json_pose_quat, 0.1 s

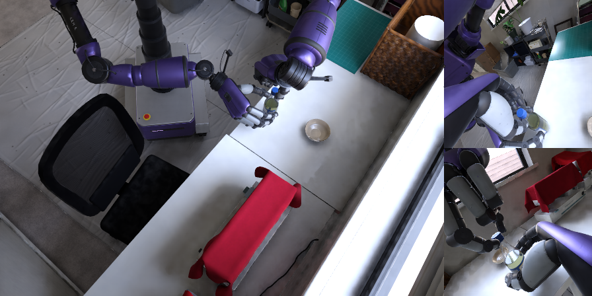R 635 535 852, 0 91 -42, 100 0 0, 80, tips 26 29 218, 37 135 220, 7 135 219, -22 136 213, -48 140 191. L 634 540 976, 0 0 -100, 100 9 0, 46, tips 26 -46 217, 42 -118 219, 11 -118 219, -17 -70 116, -38 -68 104. Camera 1447 189 2155, -43 7 -90, 12 99 2
{"right": {"position": [0.635, 0.535, 0.852], "rotation": [0.381, -0.596, -0.597, -0.379], "gripper": 0.080, "thumb": [0.026, 0.029, 0.218], "index": [0.037, 0.135, 0.220], "middle": [0.007, 0.135, 0.219], "ring": [-0.022, 0.136, 0.213], "little": [-0.048, 0.140, 0.191]}, "left": {"position": [0.634, 0.540, 0.976], "rotation": [0.000, 0.675, 0.738, -0.001], "gripper": 0.046, "thumb": [0.026, -0.046, 0.217], "index": [0.042, -0.118, 0.219], "middle": [0.011, -0.118, 0.219], "ring": [-0.017, -0.070, 0.116], "little": [-0.038, -0.068, 0.104]}}

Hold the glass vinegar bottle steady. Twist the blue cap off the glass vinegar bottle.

{"right": {"position": [0.635, 0.536, 0.852], "rotation": [0.380, -0.597, -0.596, -0.379], "thumb": [0.026, 0.028, 0.218], "index": [0.036, 0.135, 0.220], "middle": [0.007, 0.134, 0.219], "little": [-0.048, 0.139, 0.191]}, "left": {"thumb": [0.027, -0.046, 0.217], "index": [0.042, -0.118, 0.220], "little": [-0.037, -0.068, 0.105]}}
